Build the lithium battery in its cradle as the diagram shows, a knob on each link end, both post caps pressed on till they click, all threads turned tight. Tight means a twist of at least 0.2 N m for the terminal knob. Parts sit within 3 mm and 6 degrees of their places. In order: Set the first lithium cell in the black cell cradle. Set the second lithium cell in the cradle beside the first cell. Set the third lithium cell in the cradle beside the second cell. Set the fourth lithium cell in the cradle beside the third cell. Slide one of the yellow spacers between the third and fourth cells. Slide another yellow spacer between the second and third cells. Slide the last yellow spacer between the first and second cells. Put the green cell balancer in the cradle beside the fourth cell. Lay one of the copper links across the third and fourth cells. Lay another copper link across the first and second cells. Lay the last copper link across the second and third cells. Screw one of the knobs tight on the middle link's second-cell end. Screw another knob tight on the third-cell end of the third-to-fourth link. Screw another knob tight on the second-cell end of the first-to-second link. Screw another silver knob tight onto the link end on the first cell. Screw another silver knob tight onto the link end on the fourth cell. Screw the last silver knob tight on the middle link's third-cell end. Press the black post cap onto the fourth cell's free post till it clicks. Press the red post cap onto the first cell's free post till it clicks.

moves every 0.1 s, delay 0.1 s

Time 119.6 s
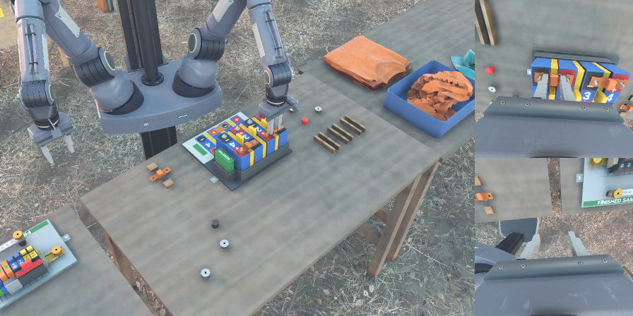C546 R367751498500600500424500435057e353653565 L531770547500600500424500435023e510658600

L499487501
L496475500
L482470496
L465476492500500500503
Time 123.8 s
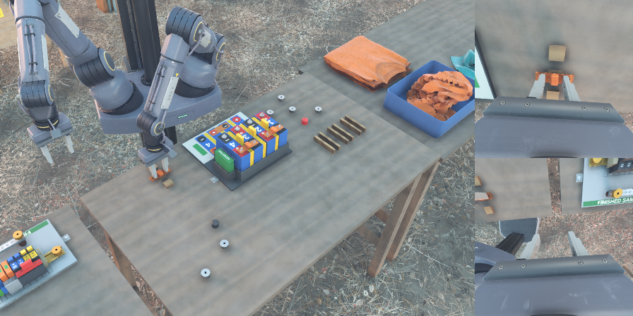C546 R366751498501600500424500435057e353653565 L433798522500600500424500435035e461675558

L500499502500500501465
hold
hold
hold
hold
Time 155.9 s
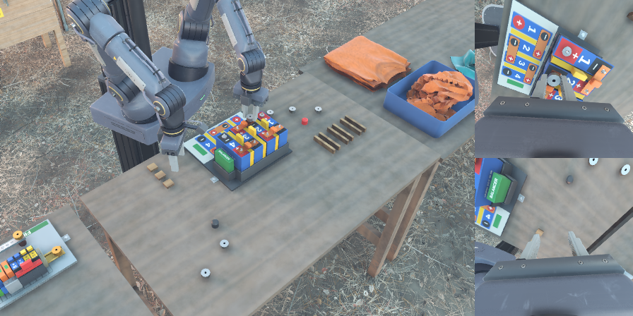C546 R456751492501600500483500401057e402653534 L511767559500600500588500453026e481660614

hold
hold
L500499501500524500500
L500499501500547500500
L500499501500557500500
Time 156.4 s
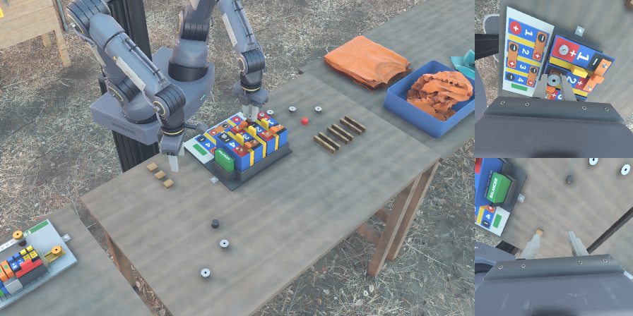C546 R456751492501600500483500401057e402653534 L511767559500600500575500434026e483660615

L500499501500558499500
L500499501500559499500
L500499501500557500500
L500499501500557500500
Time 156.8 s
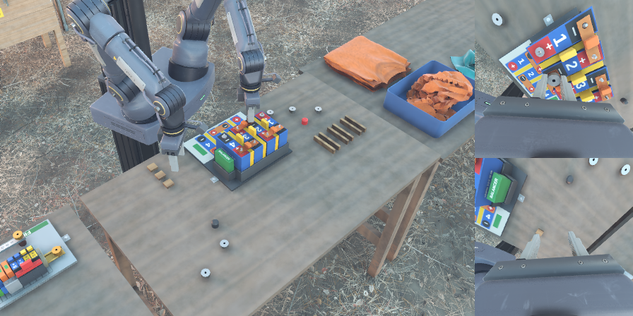C546 R456751492501600500483500401057e402653534 L511767559500600500501500400026e490661619

L500499501500557500500e521506510
L500499501500559500500
L500499501500558500500
L500499501500557500500
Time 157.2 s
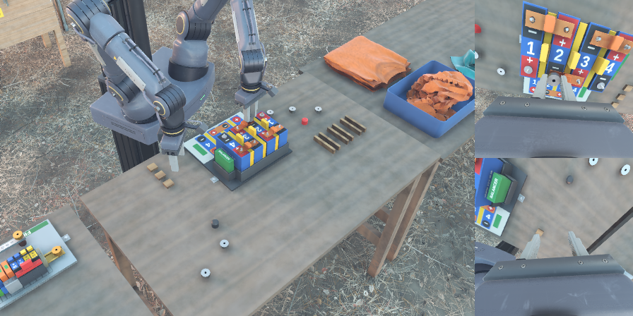C546 R456751492501600500483500401057e402653534 L511767559500600500427500432026e498663623

L500499501500558500500
L500499501500557500500
L500499501500558500500
L500499501500558500500
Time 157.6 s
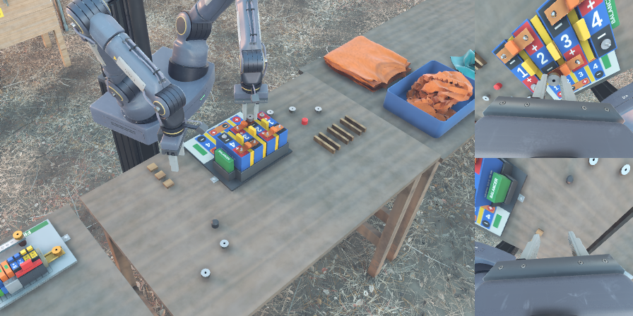C546 R456751492501600500483500401057e402653534 L511767559500600500400500509026e505666626

L500499501500557500500
L500499501500559500500
L500499501500558500500
L500499501500558500500
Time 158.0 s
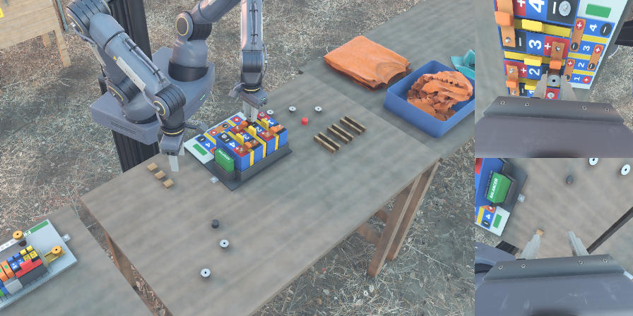C546 R456751492501600500483500401057e402653534 L511767559500600500440500580026e511670628

L500499501500557500500
L500499501500558500500
L500499501500558500500e516514506
L500499501500557500500
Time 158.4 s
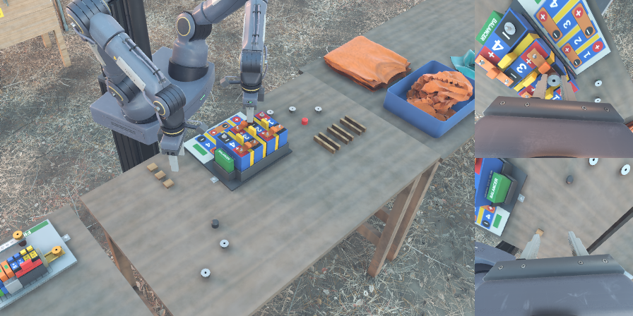C546 R456751492501600500483500401057e402653534 L511767559500600500519500598026e517675630

L500499501500556500500
L500499501500546500500
L500499501499534500510
L500499501499518500506
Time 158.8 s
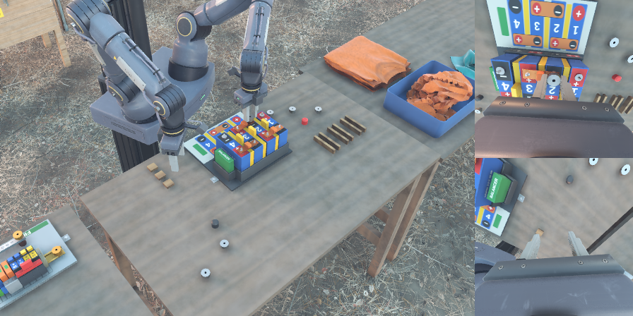C546 R456751492501600500483500401057e402653534 L511767559500600500582500557026e523681632

hold
hold
L498499502500500500500
hold
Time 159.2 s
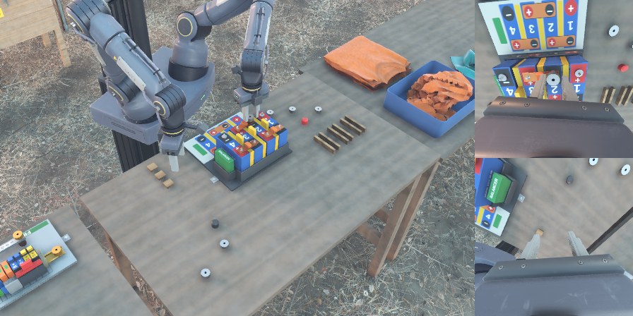C546 R456751492501600500483500401057e402653534 L511767559500600499585500552032e523681632

hold
hold
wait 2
L499500501500477500500
L499500501500453500500
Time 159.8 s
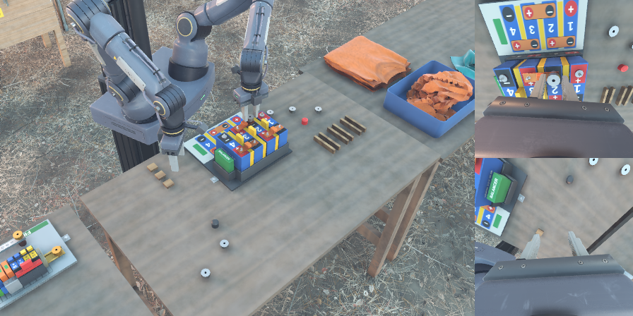C546 R456751492501600500483500401057e402653534 L511767560500600500584500554032e523681632

L500499501500442500500
L500499501500443500500e489490496
L500499501500443500500
L499499501500442500500
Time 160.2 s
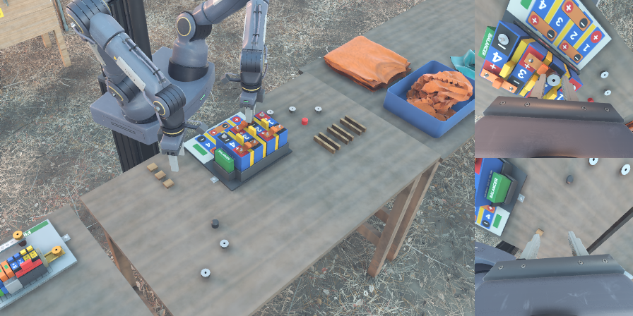C546 R456751492501600500483500401057e402653534 L511767559500600500518500598032e518676631

L499499501500442500500
L499499501500442500500
L500499501500442500500
L500499501500442500500
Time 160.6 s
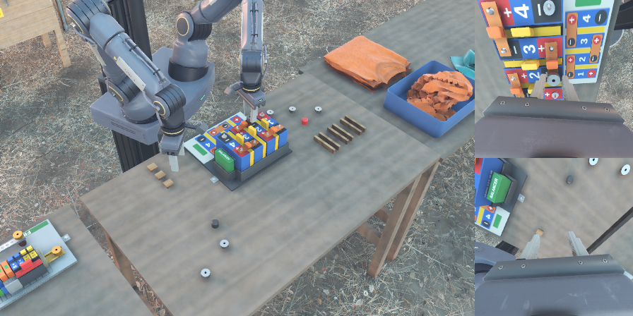C546 R456751492501600500483500401057e402653534 L511767559500600500439500579032e512671629

L500500502500441500500
L499499501499442500500
L499499501499443500500
L499499501500443500500
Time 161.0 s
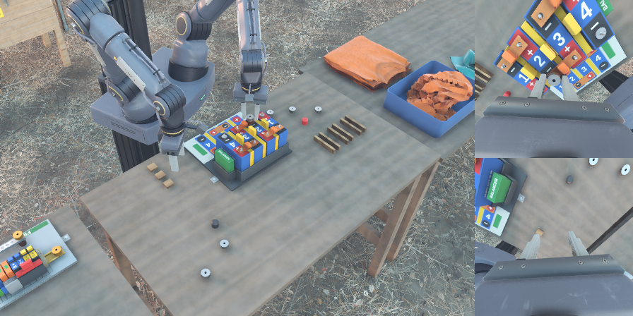C546 R456751492501600500483500401057e402653534 L511767559500600499400500507032e506667626

L500500501500443500500
L500499501500443500500e488495494
L500499502500442500500
L500499502500443500500
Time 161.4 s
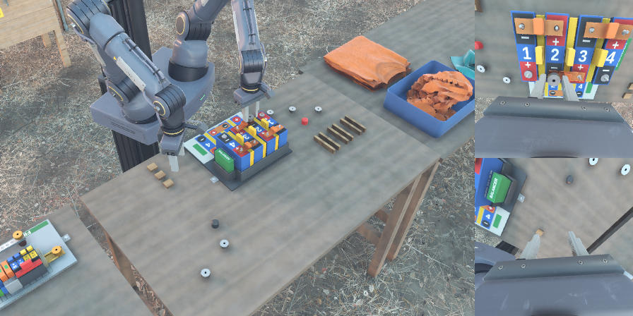C546 R456751492501600500483500401057e402653534 L511767559500600500428500431032e499664623

L499499501499443500500
L499499501499442500500
L499499501500442500500
L500500501500441500500
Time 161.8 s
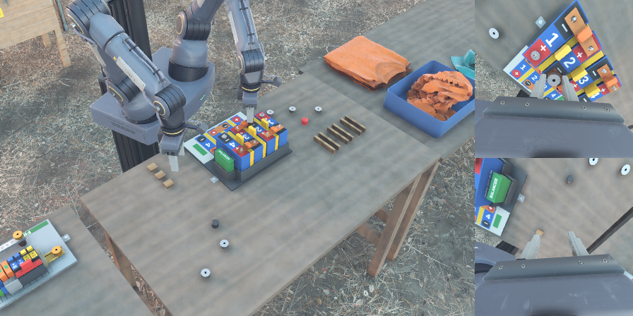C546 R456751492501600500483500401057e402653534 L511767560500600500503500400032e493662620

L500500501499443500500
L500500502499445500500
L499499502500454500500
L499499501500467500500
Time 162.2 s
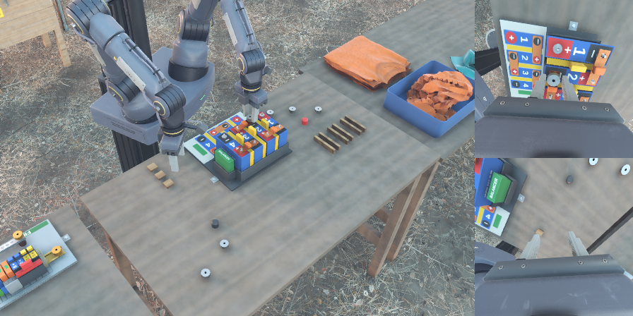C546 R456751492501600500483500401057e402653534 L511767559500600500575500434032e485660616

L499499501500482500500
hold
hold
L500499501500500500468
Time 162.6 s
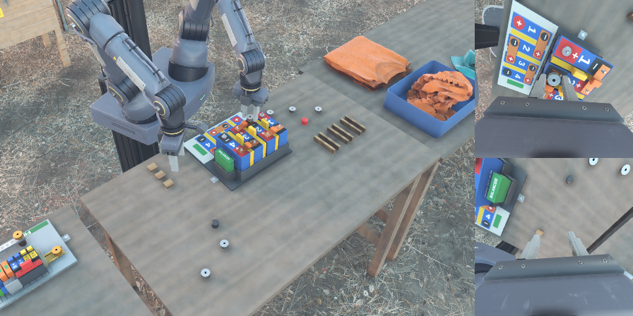C546 R456751492501600500483500401057e402653534 L511767559500600500588500452032e482660614

hold
hold
L500500502
hold
hold
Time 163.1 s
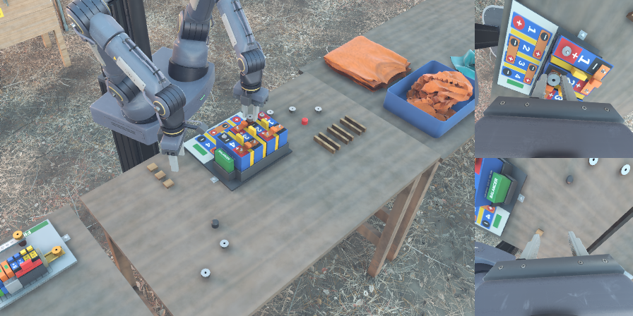C546 R456751492501600500483500401057e402653534 L511767559500600500588500453026e482660614

hold
hold
L500500502500524500500
L500500502500547500500
L500500502500557500500
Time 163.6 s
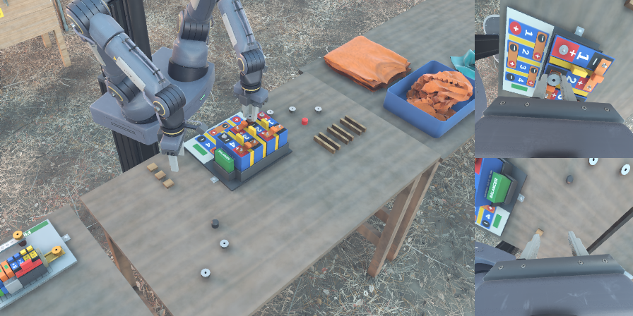C546 R455751492501600500483500401057e402653534 L511767559500600500575500434026e483660615

L500500501500558500500
L500500501500558500500
L500500501500557500500
L500500501500557500500
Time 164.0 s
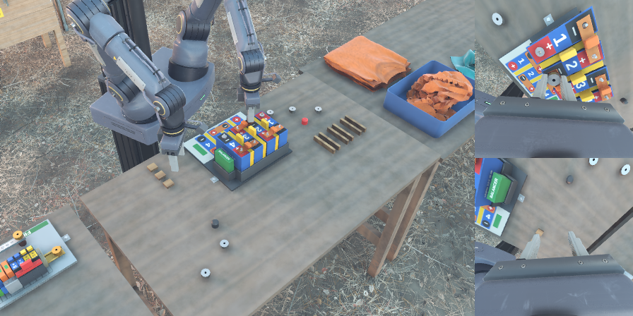C546 R456751492501600500483500401057e402653534 L511767559500600500491500400026e492662620

L500500501500557500500
L500500501500559500500
L500500501500559500500e521508509
L500500501500558500500
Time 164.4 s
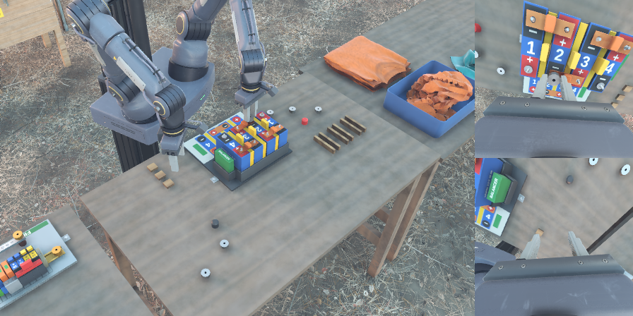C546 R456751492501600500483500401057e402653534 L511767560500600500427500432026e498663622

L500499501500558500500
L500499501500557500500
L500499501500558500500
L500499501500557500500
